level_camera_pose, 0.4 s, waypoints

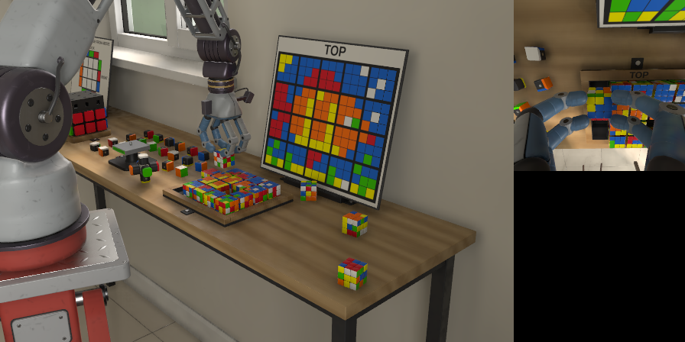R -86 429 1305, 0 100 0, 66 0 -75, 29, tips 18 -22 130, 18 23 130, -18 22 130, -18 -22 131. Base. Camera 1286, -1 34 94, 100 2 0
R478607576500600500566500425029t500500500i500500500m500500500r500500500 B500500500

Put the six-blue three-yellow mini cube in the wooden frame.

R478615577500600500566500425014t500504499i500491497m500492497r500508496
